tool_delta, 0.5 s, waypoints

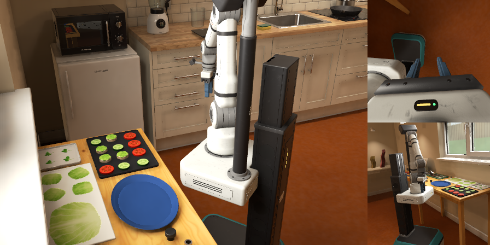R 116 715 1748, 1 100 0, 36 0 93, 43. Base. Camera 870, 0 45 89, 100 1 0

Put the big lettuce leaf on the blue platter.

R611338507500501478494 B500500500
